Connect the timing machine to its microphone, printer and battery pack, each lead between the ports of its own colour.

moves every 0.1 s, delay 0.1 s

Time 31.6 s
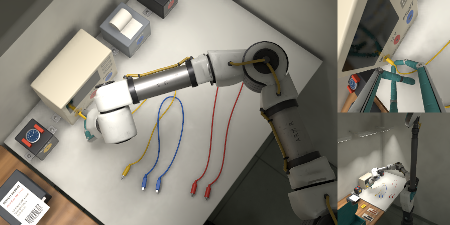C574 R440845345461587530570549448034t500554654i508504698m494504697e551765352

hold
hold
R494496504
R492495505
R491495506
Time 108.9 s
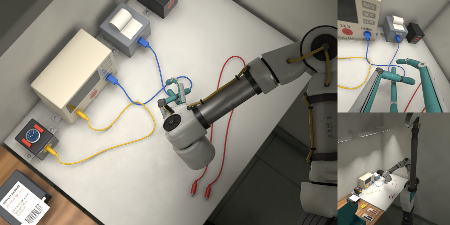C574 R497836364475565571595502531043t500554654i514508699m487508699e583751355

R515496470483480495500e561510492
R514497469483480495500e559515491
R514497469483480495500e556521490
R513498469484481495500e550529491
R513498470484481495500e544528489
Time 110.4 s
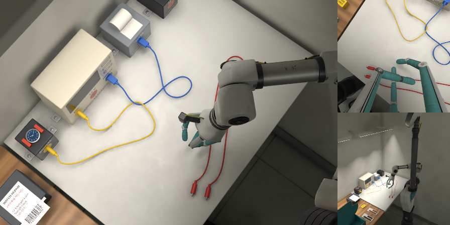C574 R512837324467594489549527583043t500554654i514508699m487508699e623766348

R510516473484482495500
R509519475485483496500
R508520477487485496500
R507519480489486497500
R506516484491489497500
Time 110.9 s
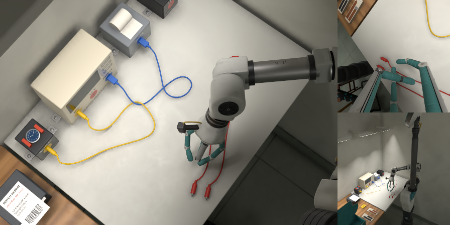C574 R517843313480590462530542585043t500554654i514508699m487508699e619767350

R504512487493491498500
R503508491495494499500
hold
R501501497499499500500
hold
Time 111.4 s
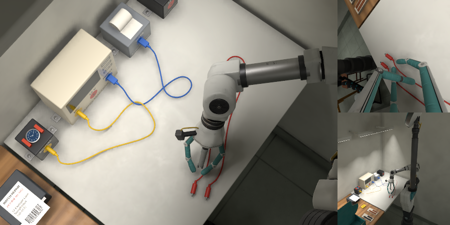C574 R519848308487587452521550584043t500554654i514508699m487508699e615767351

hold
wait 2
R498502493
R497506487
R496511483500501500500
R496513482
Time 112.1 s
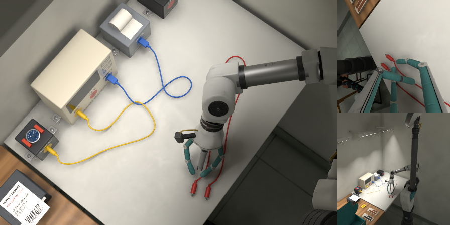C574 R518849306487587452522550584043t500554654i514508699m487508699e614767352

R497514486
R498513491
R499509495
hold
Rm499502501
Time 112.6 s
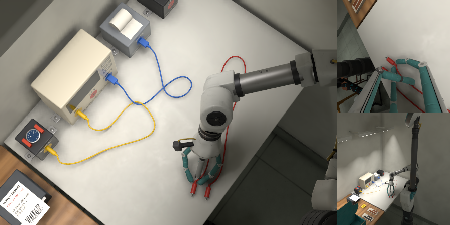C574 R517854302487587452522550584042t500554654i513506699m488506699e611768353

Ri500503502m498504502
Ri501505503m497506503
Ri501507504m496508503
Ri487497499m512498499
Ri480492496m520494496
Ri484494496m518494496
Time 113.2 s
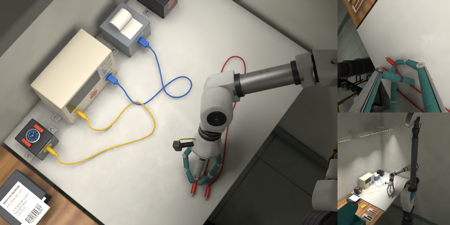C574 R517854302487587452522550584035t500554654i507504700m491505699e611768353

Ri489500498m510500498
Ri488504498m509502499
Rm508502499
Ri489504498
Rm507501499
Ri490504498
Ri491504498
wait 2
R500500498
R500499498
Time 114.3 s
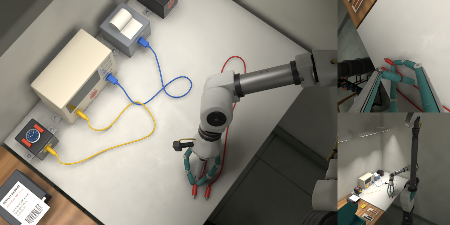C574 R517854302487587452522550584033t500554654i507502701m492503700e611768353

R500497498
R500495499
R501492499
R500488499i489499497m509499498
R498480501500502500500i487496497m512496497
R494472504500505499500i485495496m514495496
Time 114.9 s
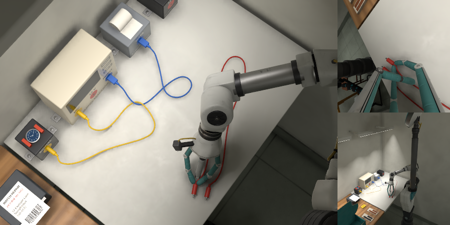C574 R517853302487587452522550584035t500554654i506505701m491505701e611768353

R488465510500511499500i485495496m516495496
R484463514500516500500i484496495
R480471517500521500500m516497495
R479482518500524500500
R478492519500526500500
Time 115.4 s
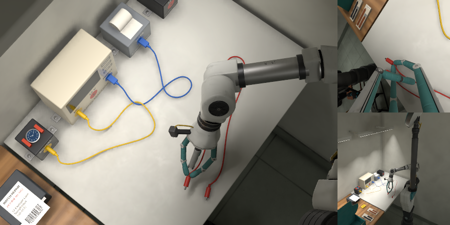C574 R511840307479587455537550578033t500554654i506502702m492503702e614766352

R478497519500526500500
R478499519500526500500
R478500519500526500500
R477500518500527500500
R477500518501527500500
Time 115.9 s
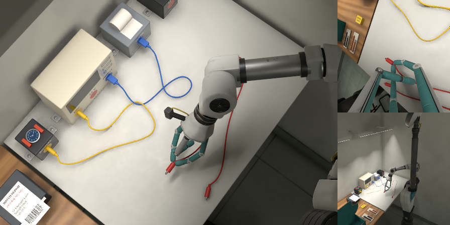C574 R502839316465587464562550560033t500554654i506502702m492503702e615766351

R477499517501527500500
R477499518501526500500
R477499517500526501500e491493503
R477499518500526501500
R477499517500527500500
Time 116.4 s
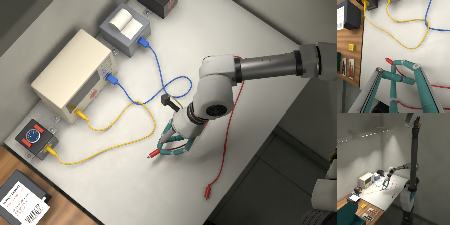C574 R492840324455587479579550535033t500554654i506502702m492503702e612765352

R477499517501527500500
R476499517501527500500
R475499518501526500500
R475499518500526500500e473487504
R475499518500527500500e469484504
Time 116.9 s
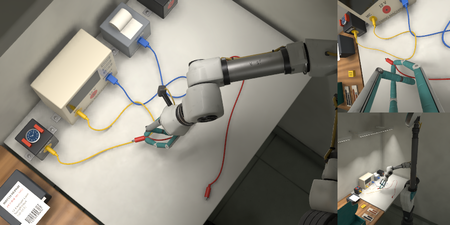C574 R482840332451587497587549505033t500554654i506502702m492503702e604761354

R475499517500527500500
R476499517501527500500
R475499517501527500500
R475499517501527500500
R474499517500526500500
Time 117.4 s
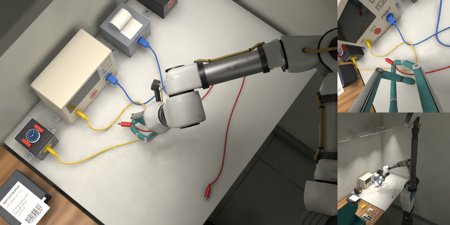C574 R472840341453587514583549474033t500554654i506502702m492503702e590754356

R475499517500526500500
R476500517500525500500
R477501516500523500500e462491496
R476503516501520500500
R477506515501517500500
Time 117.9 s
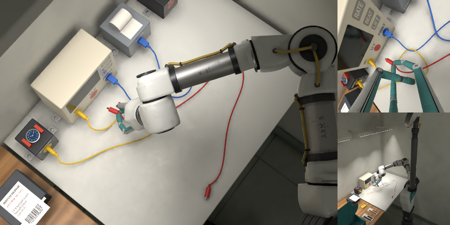C574 R463841349460587529570549448033t500554654i506502702m492503702e574751355

R478509514501513500500
R482509512501510500500
R488506508
hold
R498500500500501501500
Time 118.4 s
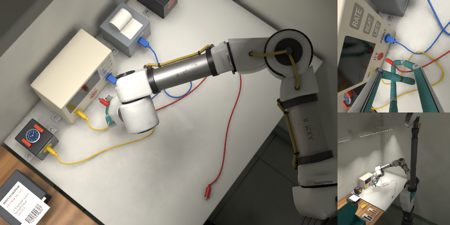C574 R456844355466587535561549438033t500554654i506502702m492503702e562750353

hold
hold
hold
hold
R499498499503501502500
R497498500505501504500
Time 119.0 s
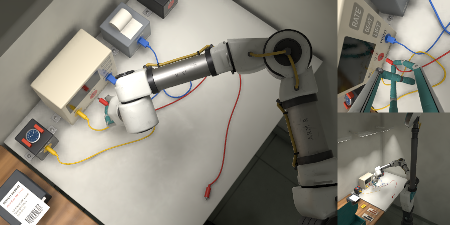C574 R456844355465587535561549438033t500554654i506502702m492503702e561751353

R496498501507502506500
R495498501508502507500
R495498501
R495498501
R496498501
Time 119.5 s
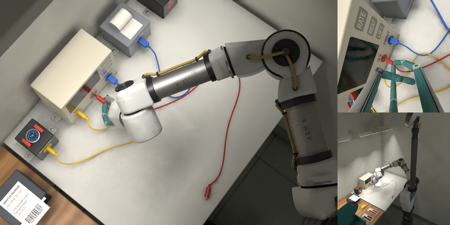C574 R454844357460581543556559441033t500554654i506502702m492503702e560750353

R496498502
R496498502
R496497502
hold
hold
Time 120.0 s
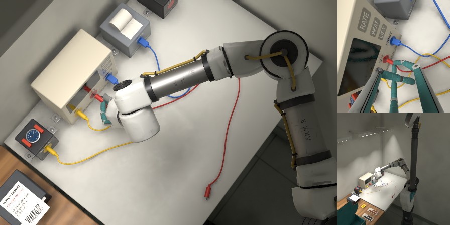C574 R452844358460581543555559441032t500554654i505502702m493506702e559751352

hold
R498498501
R497498501
R496497502
R495497502i484496494m513493495
hold
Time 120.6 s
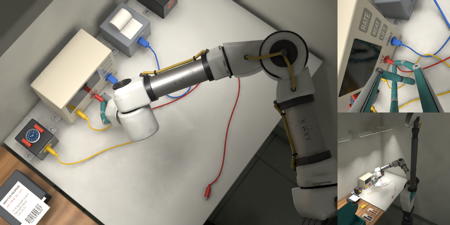C574 R452843358460581543555559441033t500554654i505503703m494507702e559751352

hold
hold
R496496503
R495495503
R495495504
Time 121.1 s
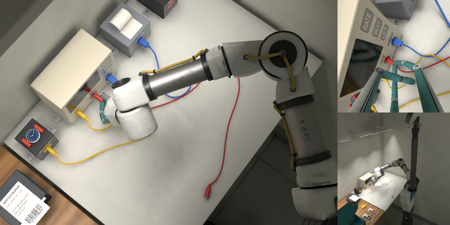C574 R451843358460581543556559441034t500554654i505504703m494508702e559751352

R495496503
hold
hold
hold
R495498503e500499499
R494498504e498498499
